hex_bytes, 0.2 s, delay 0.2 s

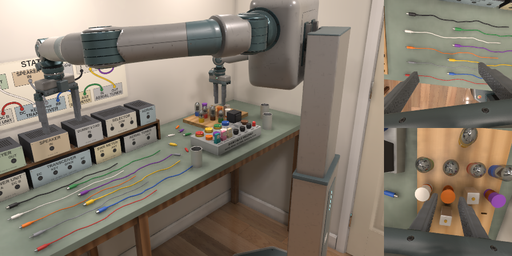R 143 646 1995, 0 100 0, -69 0 72, 45. L -466 435 1157, 0 100 0, 51 0 86, 128. Base. Camera 1577, -1 37 93, 100 3 0

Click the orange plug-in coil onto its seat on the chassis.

8008008FC800800800A6F800800800800800800000800800800
